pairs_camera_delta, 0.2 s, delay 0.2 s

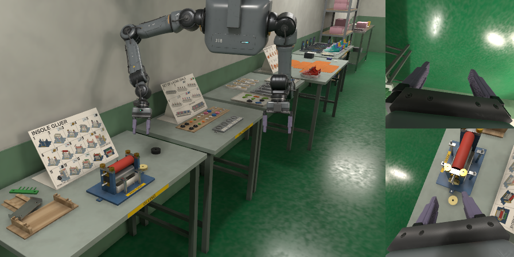R -262 18 1760, -4 99 -13, -100 -3 2, 58. L 368 7 1513, -4 100 3, 95 5 -31, 94. Base. Camera 908, 2 -92 -38

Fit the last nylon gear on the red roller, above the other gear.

R: position x=+0 y=+47 z=+20 grip=+8 | L: position x=+0 y=+0 z=+0 | base forward=+0 left=+0 turn_left=+0.0
